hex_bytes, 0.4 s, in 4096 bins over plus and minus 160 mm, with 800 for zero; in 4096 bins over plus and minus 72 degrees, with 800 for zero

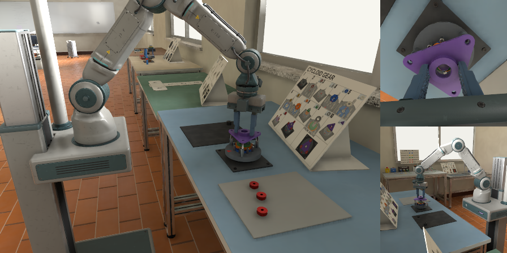R 177 336 836, 0 100 0, 87 0 -50, 41. Base. Camera 441, 0 36 93, 100 1 0

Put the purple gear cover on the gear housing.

8078028B3800800800B76800800800
